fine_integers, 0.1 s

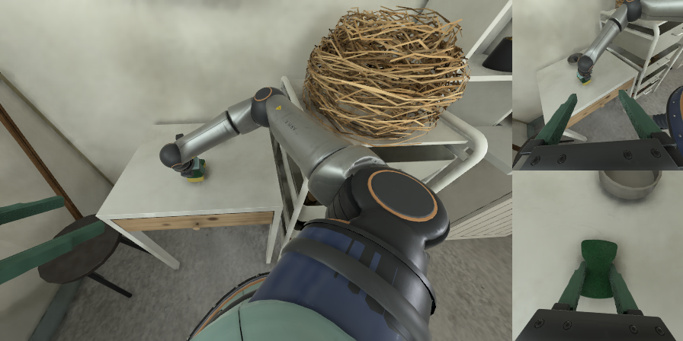R 581 -245 18, 40 -35 -85, -66 -75 0, 40. L 372 33 300, 28 -79 -55, -96 -28 -8, 80. Camera 92 -59 529, 45 -50 -74, -75 -67 0
58060,-24498,1794,26606,-10075,7723,3986,37217,3275,29964,18868,-14741,10824,8000

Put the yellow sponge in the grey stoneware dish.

55861,-27131,1595,26523,-10103,7635,3799,37229,3267,29956,18876,-14742,10820,8000
